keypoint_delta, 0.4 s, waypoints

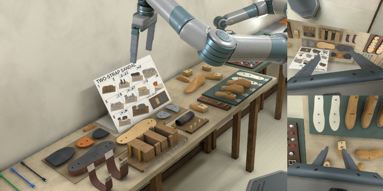R 420 909 2160, 1 100 -2, -74 0 -67, 58. L -50 511 1362, -18 98 9, -44 0 -90, 128. Base. Camera 1001, -4 46 89, 100 8 0

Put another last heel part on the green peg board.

R442518603498501502497501503 L500500500500501499500500499 B500500500
